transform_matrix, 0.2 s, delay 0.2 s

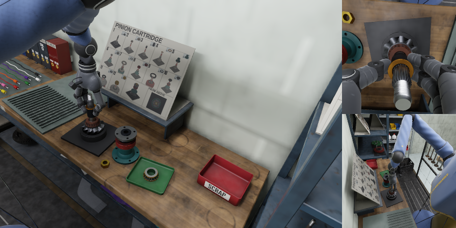R 550 128 149, -1 0 -100, -59 81 1, 27, tips 0 -25 176, 15 24 178, -15 25 177. Base. Camera 528 -716 744, 33 74 -59, 94 -33 11
matrix: -0.805 -0.593 -0.009 0.550 -0.593 0.805 0.002 0.128 0.006 0.006 -1.000 0.149; gripper: 0.027; thumb: 0.000 -0.025 0.176; index: 0.015 0.024 0.178; middle: -0.015 0.025 0.177
base: 0.000 0.000 0.000

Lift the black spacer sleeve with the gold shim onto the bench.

matrix: -0.806 -0.592 -0.009 0.551 -0.592 0.806 -0.001 0.128 0.008 0.005 -1.000 0.214; gripper: 0.012; thumb: 0.000 -0.013 0.172; index: 0.015 0.014 0.174; middle: -0.015 0.014 0.174
